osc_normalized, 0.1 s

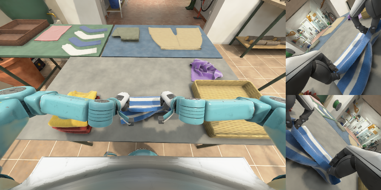R 378 -108 883, 5 1 -100, 98 17 5, 4, tips 16 36 125, 21 54 126, 5 56 124. L 371 86 883, 6 -1 -100, -98 17 -6, 1, tips 16 -35 125, 22 -50 126, 3 -51 124. Base. Head 0 56. Camera 147 0 1330, 56 0 -83, 0 -100 0

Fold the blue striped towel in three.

[-0.029, 0.002, -0.046, 0.000, 0.000, 0.000, 1.00, 0.000, 0.000, 0.000, 0.000, 0.000, 0.000, 0.000, 0.000, 0.000, -0.027, 0.000, -0.046, 0.000, 0.000, 0.000, 1.00, 0.000, 0.000, 0.000, 0.000, 0.000, 0.000, 0.000, 0.000, 0.000, 0.000, 0.000, 0.000, 0.000, 0.000]
